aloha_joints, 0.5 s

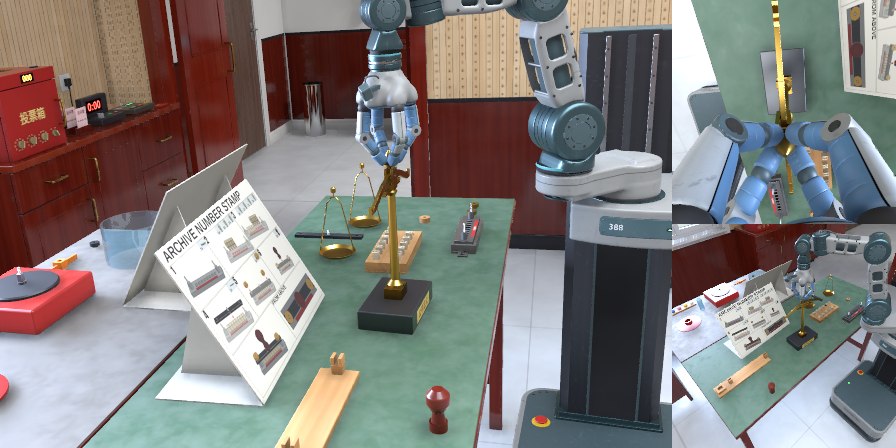R joints 46 13 8 91 -1 82 83, 366 -423 1087, 0 0 -100, -77 -64 0, 11, tips 0 -14 156, 15 0 157, 0 16 157, -15 0 157. Torso joints 590. Base. Camera 1637 -58 1413, -88 -34 -33, -33 94 -7
[0.797, 0.219, 0.135, 1.587, -0.009, 1.423, 1.444, 0.07, 0.000, -0.014, 0.156, 0.015, 0.000, 0.157, 0.000, 0.016, 0.157, -0.015, 0.000, 0.157, 0.590, 0.000, 0.000, 0.000]

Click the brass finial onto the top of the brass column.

[0.798, 0.219, 0.135, 1.566, -0.011, 1.443, 1.445, 0.00, 0.000, 0.013, 0.138, -0.027, 0.000, 0.122, 0.000, -0.027, 0.120, 0.026, 0.000, 0.122, 0.590, 0.000, 0.000, 0.000]
